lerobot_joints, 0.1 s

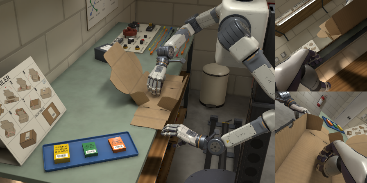R joints 52 41 -89 110 -110 31 159, 396 -4 860, 3 19 -98, 12 97 19, 10, tips 15 35 124, 22 60 126, 4 60 125, -12 60 122, -28 62 109. L joints -49 12 7 100 -14 39 24, 280 266 785, 75 -17 -64, -63 15 -77, 67, tips 15 -6 125, 21 -88 125, 4 -88 125, -13 -89 121, -28 -91 109. Torso joints 774. Base. Camera 100 1541 1704, 22 -85 -47, -97 -26 1
{"right_j1.pos": 51.9, "right_j2.pos": 41.4, "right_j3.pos": -88.7, "right_j4.pos": 109.7, "right_j5.pos": -109.9, "right_j6.pos": 31.1, "right_j7.pos": 159.2, "right_grip.pos": 11, "right_thumb_x.pos": 15.3, "right_thumb_y.pos": 34.6, "right_thumb_z.pos": 123.8, "right_index_x.pos": 21.5, "right_index_y.pos": 59.9, "right_index_z.pos": 125.5, "right_middle_x.pos": 4.1, "right_middle_y.pos": 60.2, "right_middle_z.pos": 125.4, "right_ring_x.pos": -12.4, "right_ring_y.pos": 60.2, "right_ring_z.pos": 121.9, "right_little_x.pos": -27.6, "right_little_y.pos": 62.1, "right_little_z.pos": 109.2, "left_j1.pos": -48.8, "left_j2.pos": 12.0, "left_j3.pos": 7.0, "left_j4.pos": 99.8, "left_j5.pos": -14.5, "left_j6.pos": 38.7, "left_j7.pos": 24.2, "left_grip.pos": 70, "left_thumb_x.pos": 15.0, "left_thumb_y.pos": -5.5, "left_thumb_z.pos": 124.6, "left_index_x.pos": 20.9, "left_index_y.pos": -88.1, "left_index_z.pos": 125.2, "left_middle_x.pos": 3.9, "left_middle_y.pos": -87.9, "left_middle_z.pos": 125.5, "left_ring_x.pos": -12.6, "left_ring_y.pos": -88.8, "left_ring_z.pos": 121.5, "left_little_x.pos": -27.6, "left_little_y.pos": -90.5, "left_little_z.pos": 108.8, "t1.pos": 773.7, "forward.pos": 0.0, "left.pos": 0.0, "turn_left.pos": 0.0}

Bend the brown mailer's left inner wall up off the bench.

{"right_j1.pos": 51.2, "right_j2.pos": 41.2, "right_j3.pos": -89.3, "right_j4.pos": 108.4, "right_j5.pos": -109.1, "right_j6.pos": 30.1, "right_j7.pos": 157.7, "right_grip.pos": 23, "right_thumb_x.pos": 14.2, "right_thumb_y.pos": 22.5, "right_thumb_z.pos": 126.3, "right_index_x.pos": 21.6, "right_index_y.pos": 60.0, "right_index_z.pos": 125.6, "right_middle_x.pos": 4.1, "right_middle_y.pos": 60.2, "right_middle_z.pos": 125.5, "right_ring_x.pos": -12.4, "right_ring_y.pos": 60.1, "right_ring_z.pos": 121.9, "right_little_x.pos": -27.5, "right_little_y.pos": 62.0, "right_little_z.pos": 109.3, "left_j1.pos": -48.2, "left_j2.pos": 13.2, "left_j3.pos": 6.7, "left_j4.pos": 103.2, "left_j5.pos": -14.4, "left_j6.pos": 34.4, "left_j7.pos": 25.4, "left_grip.pos": 70, "left_thumb_x.pos": 15.0, "left_thumb_y.pos": -5.6, "left_thumb_z.pos": 124.6, "left_index_x.pos": 20.9, "left_index_y.pos": -87.5, "left_index_z.pos": 125.5, "left_middle_x.pos": 3.9, "left_middle_y.pos": -87.6, "left_middle_z.pos": 124.8, "left_ring_x.pos": -12.6, "left_ring_y.pos": -88.8, "left_ring_z.pos": 121.4, "left_little_x.pos": -27.6, "left_little_y.pos": -90.5, "left_little_z.pos": 109.0, "t1.pos": 773.1, "forward.pos": 0.0, "left.pos": -0.1, "turn_left.pos": 0.0}
